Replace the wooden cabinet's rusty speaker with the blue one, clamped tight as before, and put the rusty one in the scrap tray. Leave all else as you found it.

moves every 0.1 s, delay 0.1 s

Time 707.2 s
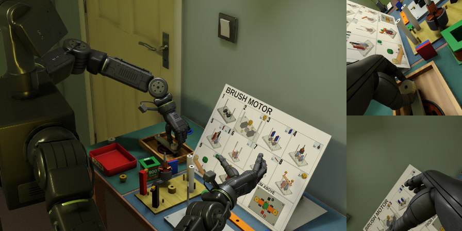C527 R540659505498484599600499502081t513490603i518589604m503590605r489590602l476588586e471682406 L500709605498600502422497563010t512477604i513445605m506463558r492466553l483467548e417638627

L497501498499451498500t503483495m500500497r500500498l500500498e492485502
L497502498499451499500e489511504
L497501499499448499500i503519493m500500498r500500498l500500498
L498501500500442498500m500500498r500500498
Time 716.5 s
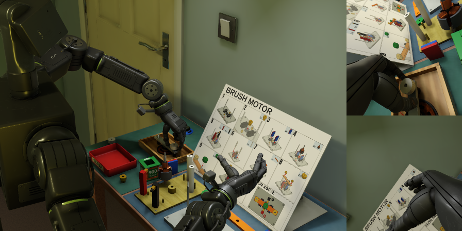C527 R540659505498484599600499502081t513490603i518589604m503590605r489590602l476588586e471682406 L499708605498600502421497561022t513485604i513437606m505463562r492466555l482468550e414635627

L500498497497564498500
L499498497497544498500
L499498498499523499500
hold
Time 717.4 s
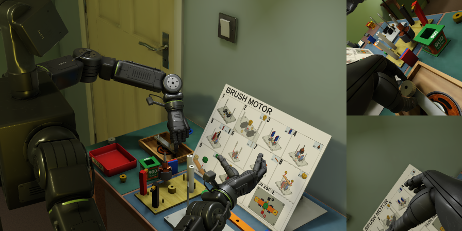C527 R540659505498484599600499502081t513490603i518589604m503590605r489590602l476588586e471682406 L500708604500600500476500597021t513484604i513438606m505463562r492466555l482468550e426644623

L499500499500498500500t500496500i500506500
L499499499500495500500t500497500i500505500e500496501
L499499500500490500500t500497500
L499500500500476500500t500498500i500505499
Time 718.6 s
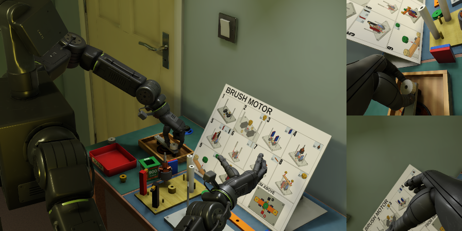C527 R540659505498484599600499502081t513490603i518589604m503590605r489590602l476588586e471682406 L500708604498600501403498524011t511478604i512445605m505463557r492466551l483467546e413632628

L499500499500441498500t504484495m500500498r500500498l500499498
L500500500501436498500
L500500500502433498500t505484495m500499498r500499498e532515490
L500500499502432499500e544504485
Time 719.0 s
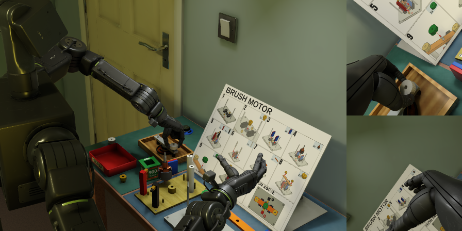C527 R540659505498484599600499502081t513490603i518589604m503590605r489590602l476588586e471682406 L499708604498600499408498461011t511478604i512445605m505463554r492466549l482466544e414636628

L500500499502432499500e557488478
Re500499499 L500501499501432500500e566469468
L500500499502431500500t505483495r499499499l500499499e571453456
L499500500502433500500e568454449
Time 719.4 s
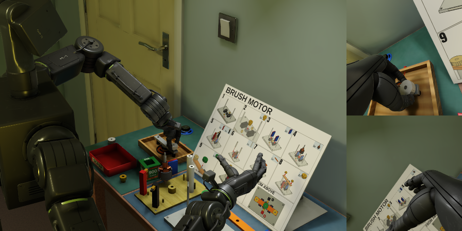C527 R540659505498484599600499502081t513490603i518589604m503590605r489590602l476588586e471682406 L499709604499600498459498409012t510478604i512445605m505462553r492465548l482466544e429634622

L500499501503450500500e549466458
L500499501503470500500
hold
hold
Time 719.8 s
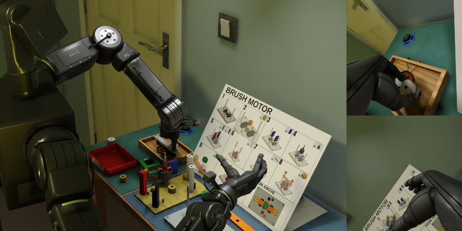C527 R540660505498484599600499502081t513490603i518589604m503590605r489590602l476588586e471682406 L499708604500600500509500400012t511478604i513445605m505462553r491465547l482465543e445622610

hold
L500500500
L500499500t503490498i502510497
L500498500t500499500i500501500e502496497
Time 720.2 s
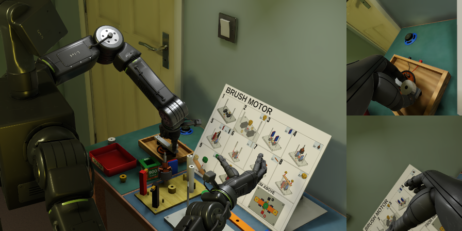C527 R540659505498484599600499502081t513490603i518589604m503590605r489590602l476588586e471682406 L499708604500600500512500401012t512478604i513445605m505462553r491465547l482465543e446622608

L500497500500502500500t500501500i500499500e503492495
L500498500500504500500t500501500i500499500e503489494
L500498500500513500500t500501500i500499500e498490499
L499499500500528500500t500502500i500498500
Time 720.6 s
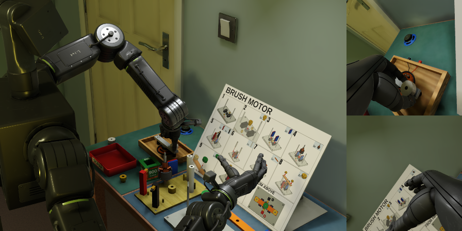C527 R540659505498484599600499502081t513490603i518589604m503590605r489590602l476588586e471682406 L499708604500600500509500400015t511480604i512443606m505462553r491465547l482465543e447620607

L499499500500544500500t501505500i500494500m500501503r500501502l500501502e476496520
L498500499499558500500t501504500m500500505r500501505l500501504e459507534
L498500499499566500500t501502500m500500505e444523544
L498500499499571500500i500499500m500500505e433535546
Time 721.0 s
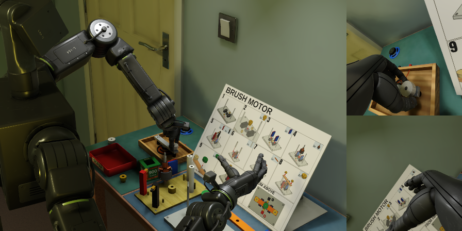C527 R540660505498484599600499502081t513490603i518589604m503590605r489590602l476588586e471682405 L500708604499600500462500408022t512484604i512437606m505463557r491466551l482466545e441618612

L499499500500572499500m500501504r500500502l501501503e429540541
L499498502500573499500m500501503e439531529
L498498503500570498500m500500502r500500502e454519518
L499498502500565498500r500500502l500500501e470508510
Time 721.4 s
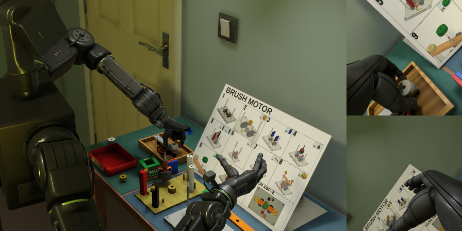C527 R540659505498484599600499502081t513490603i518589604m503590605r489590602l476588586e471682405 L499708604497600500407497463022t512484604i512437606m505464561r492466553l482467549e421628625

L500498502499558498500l500500501
L502498502499553497500e494508502
L503497502499549497500
L502498501499553498500
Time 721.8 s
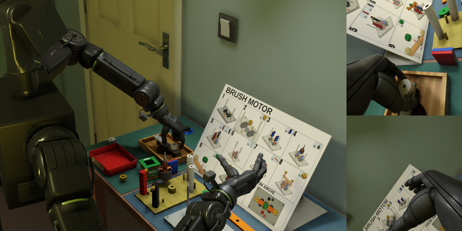C527 R540659505498484599600499502081t513490603i518589604m503590605r489590602l476588586e471682406 L499708604497600501404497526022t512484604i512437606m505463562r492466555l482468550e414630627

L500498500499560499500
L500498498498567499500
L500498497497570499500e540524484
L500498497497557498500
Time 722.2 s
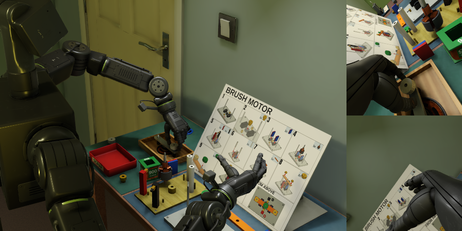C527 R540659505498484599600499502081t513490603i518589604m503590605r489590602l476588586e471682406 L500708605498600502439497579022t512484604i512437606m505463562r492466555l482468550e417639627

L500497497498536498500
hold
hold
L499499500500501500500
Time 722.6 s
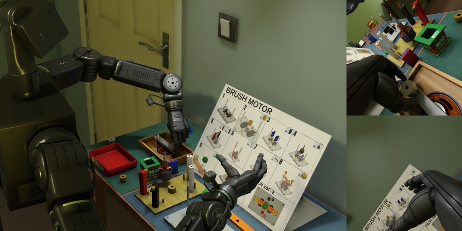C527 R540659505498484599600499502081t513490603i518589604m503590605r489590602l476588586e471682405 L500708604500600500475500597022t512484604i512437606m505463562r492466555l482468550e426643623

L499500500
Lt500497501i500505500
Lt500496501i500506500
L498500500t500495500i500506500
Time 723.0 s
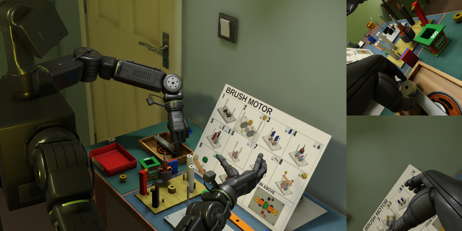C527 R540659505498484599600499502081t513490603i518589604m503590605r489590602l476588586e471682405 L500708604500600500476500597019t512483605i512439606m505463562r492466555l482468550e426643623

L498499500500499500500t500494500i500506500
L498499500500498500500t500497499i500504499
L499499500500495500500t501491498i501509497m500500499r500500499l500500499
L499500500500488500500t502485496i503516495m500500497r500500498l501500498
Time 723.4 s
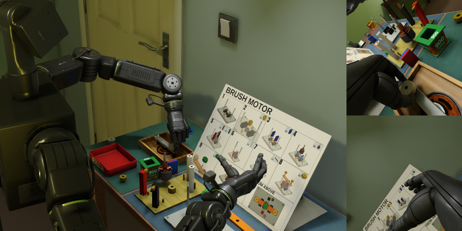C527 R540659505498484599600499502081t513490603i518589604m503590605r489590602l476588586e471682405 L500708604500600500475500597014t512479605i512443606m505463562r492466555l482468550e426643623

L499500500501472500500t502481494i503520493
L498500501501456500500m500500497r500500498l501499498e471488512
L498501501501443500500t502481494m500500497r500500498l501500498
L498501501500438499500r500500498l500500498
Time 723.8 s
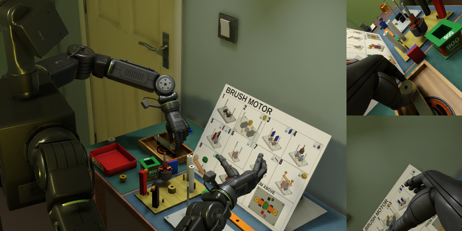C527 R540659505498484599600499502081t513490603i518589604m503590605r489590602l476588586e471682405 L500708604499600501445498584011t512477604i512445605m506463559r492466553l483467547e421642625

L498501500499441498500m500500497r500500498l500500498
L498501499499446498500r500500498l500500498e489476503
Re501503500 L498502498499448499500e490496503
L498502498499445499500t503483495m500500498r500499498l500499498
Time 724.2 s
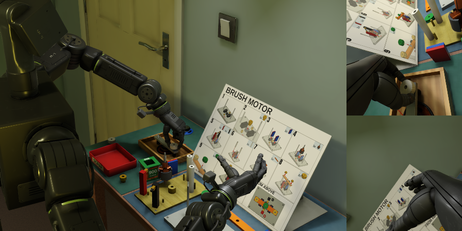C527 R540660505498484599600499502081t513490603i518589604m503590605r489590602l476588586e471682406 L500708604498600501406498534010t512477604i512445605m506463555r492466550l482467545e413634628

L499501500500440498500
L499500501501435498500
L499500501501433497500t506483495m500499499r500499498l500499499
L499500501501431498500e536514488
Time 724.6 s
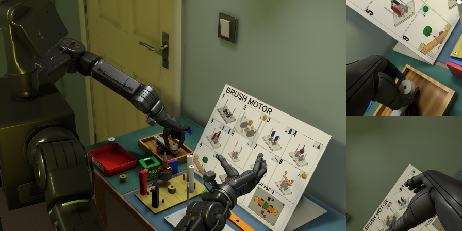C527 R540659505498484599600499502081t513490603i518589604m503590605r489590602l476588586e471682406 L499708604498600500404498471010t511476604i512444605m506463554r492465548l482466543e412637628

L499501500501431499500e550499482
Re500499500 L500502499501431500500e564473473
L499501499502432500500e575451460
L499500500503431501500e574442450
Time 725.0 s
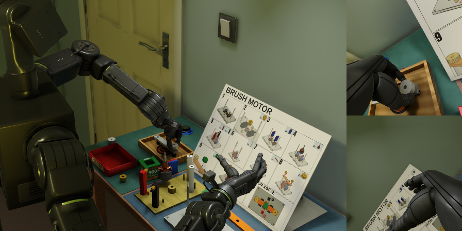C527 R540659505498484599600499502081t513490603i518589604m503590605r489590602l476588586e471682406 L499708604500600497451498413011t511476604i512444605m506462553r492464547l482465543e425638624

L498499501503440501500e561454451
L499499502503459500500
hold
hold
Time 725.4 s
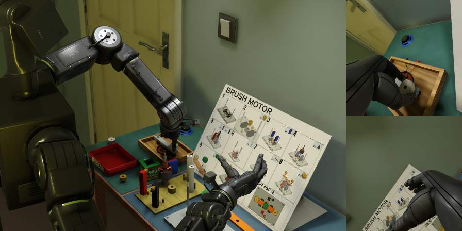C527 R540660505498484599600500502081t513490603i518589604m503590605r489590602l476588586e471682406 L499708604500600500508500400011t512476604i512444605m506462553r492464547l482465543e444623610

hold
hold
L499499500t503485496i502515496e503495496
L499498500500501501500t501494499i501506499e503492495
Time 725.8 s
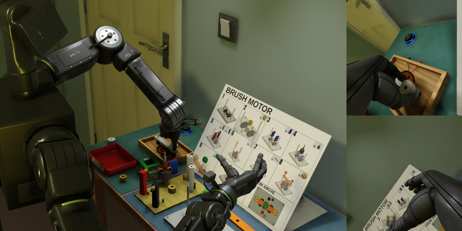C527 R540659505498484599600499502081t513490603i518589604m503590605r489590602l476588586e471682406 L499708604500600500512500401011t512477604i512445605m506462553r492464547l482465543e446622609

L499498500500503501500t500501500i500499500e503489494
L499498500500508501500t500501500e501490496
L499499500500522500500t500501500i500498500
L499499501500538500500t500502500i500498500
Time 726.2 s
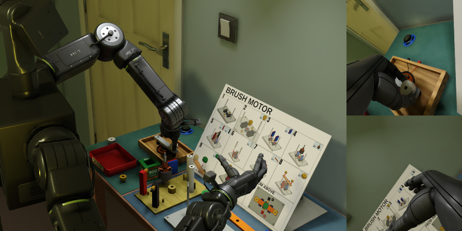C527 R540660505498484599600499502081t513490603i518589604m503590605r489590602l476588586e471682406 L499708604500600500506500400014t511479604i512442605m506462553r492464547l482465543e447619607

L498499501500553500500t500505500i500496500m500500501r500500501l500500501e466503529
L498500500499563500500t501506500i500496500m500501504r500500503l500501503e450518541
L498500499499569500500m500500505r500501503e435533548
L499500500499572499500t501502500m500500505r500502505l501501504e431540543
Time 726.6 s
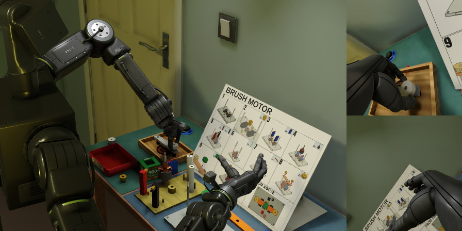C527 R540659505498484599600499502081t513490603i518589604m503590605r489590602l476588586e471682406 L500708604499600499452499412021t512484605i512438605m506463555r492464549l482466544e438618614

L499498502500573499500m500500505r500501503l500500503e434536534
L498498502500572498500t500499500i500499500r500500503l500500503e447523522
L498498503500567498500m500501503r500500502e463512513
L499499502499561498500e480503506
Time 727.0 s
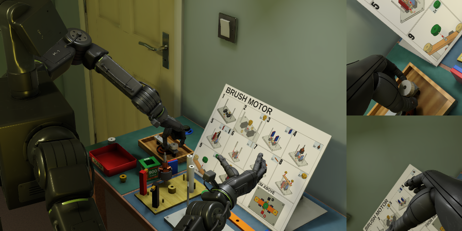C527 R540659505498484599600499502081t513490603i518589604m503590605r489590602l476588586e471682406 L499708604497600500404497473022t513485604i512437605m506463561r492466553l482467548e418629626

L501497502499555497500r500500502l500500501
L502497502499550497500e498512501
L503497502499551497500r500500501l501501501
L501498501499557498500
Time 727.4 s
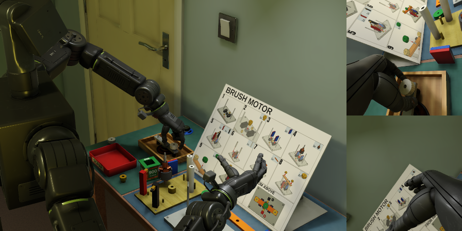C527 R540660505498484599600499502081t513490603i518589604m503590605r489590602l476588586e471682406 L499708605498600501406497534022t513484605i512437605m506464562r492466555l482467549e413630628

L500498499498564498500
L500498498498570499500e537527486
L500498497497564499500e543516482
L500498497498544499500
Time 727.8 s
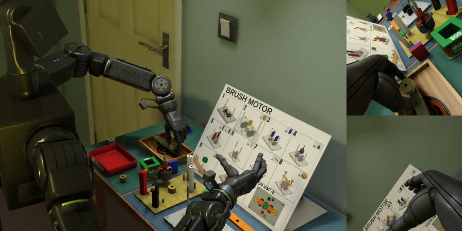C527 R540659505498484599600499502081t513490603i518589604m503590605r489590602l476588586e471682406 L499708605499600502449498586022t513484605i512437605m506464562r492466555l482467550e418640626

L499498497498523499500
hold
hold
hold
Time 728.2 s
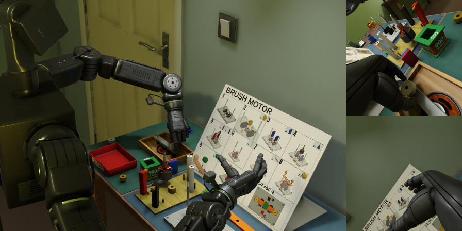C527 R540660505498484599600499502081t513490603i518589604m503590605r489590602l476588586e471681406 L500708604500600500475500597022t513484605i512437605m506464562r492466555l482467550e426642623

Lt500498500i500502500
Lt500495500i500506500
Lt500495500
L499500500501498500500t500495500i500506500
L499500500501496500500t500496500i500505500
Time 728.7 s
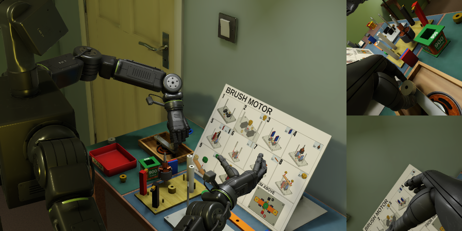C527 R540659505498484599600499502081t513490603i518589604m503590605r489590602l476588586e471681406 L500708604500600500475500597016t513481605i512441605m506464562r492466555l482467550e426642623

L499500500500490500500t500499500i501503500
L499500500500476500500t501493498i502509497m500500499r500500499l500500499
L499501500500460500500t501485496i502516495m500500497r500500497l500500498e471491512
L499501501501446499500t502481494i503519493
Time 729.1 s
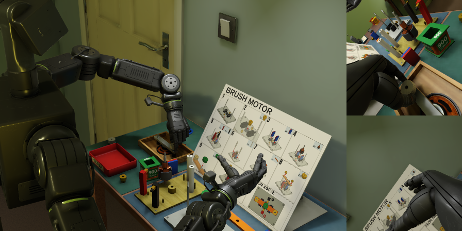C527 R540659505498484599600499502081t513490603i518589604m503590605r489590602l476588586e471681406 L500708604499600500466500594012t513478604i513444606m506464562r492466555l482467550e424642624

Re501503500 L498501501501438499500m500500497l501500498e471472511
L498501500500440499500i503519493m500500497r500500498l501500498
L498501499499446498500r500500498e491467502
L498501498498451498500m500500497r500500498l500500498e491484502
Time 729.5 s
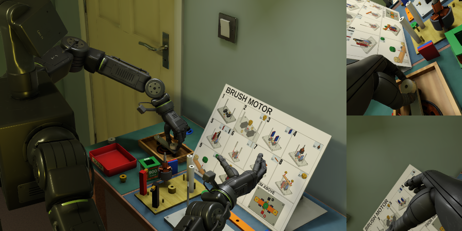C527 R540659505498484599600499502081t513490603i518589604m503590605r489590602l476588586e471682406 L500708605498600502417497556010t513476604i514444605m506464558r492466552l483467547e415634627

L498501498499451499500e489511504
L498501499499448499500t503482494m500500497r499500498l500500498
L499501500501442498500
L500500501501436498500t506483495m500499498r500500498l500499499e515519496
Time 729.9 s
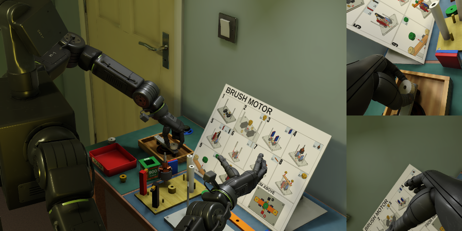C527 R540660505498484599600499502081t513490603i518589604m503590605r489590602l476588586e471682406 L499708604497600500400497505009t510476604i514444605m506464555r492466550l483467545e412633628

L500500500502433498500e530513491
L500500500501431498500e542505486
L500501499502431499500e555491479
Re501500500 L500501499502431499500r500499499l500499499e566470469
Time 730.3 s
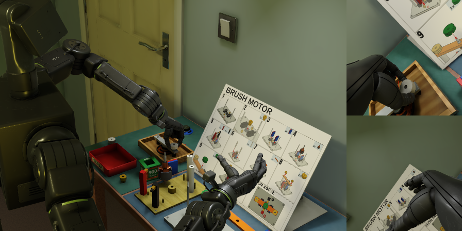C527 R540659505498484599600499502081t513490603i518589604m503590605r489590602l476588586e471682406 L499708604499600499421498439010t512476604i514444605m506463553r492466548l482466544e419638626

L499501499502431500500e572453457
L499500500502433500500e569450449
L499499501503448500500t506483495i502519494r499499499l500499499e552464456
L499499501503468500500
